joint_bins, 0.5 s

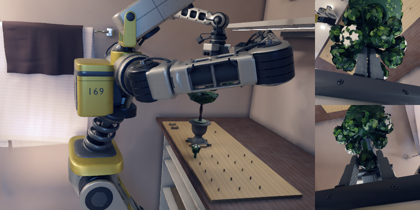R joints 109 45 -93 100 -30 50 130, 428 -6 1164, -5 89 -45, -100 -4 2, 35. L joints 145 14 -130 89 -35 78 155, 427 75 1122, 0 0 -100, 96 29 0, 4. Torso joints 387. Base. Camera -163 -886 1255, 33 91 -25, 94 -33 6

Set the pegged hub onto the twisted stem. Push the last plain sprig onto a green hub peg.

128 126 128 128 128 127 129 76 128 128 128 128 128 128 128 0 128 128 128 128
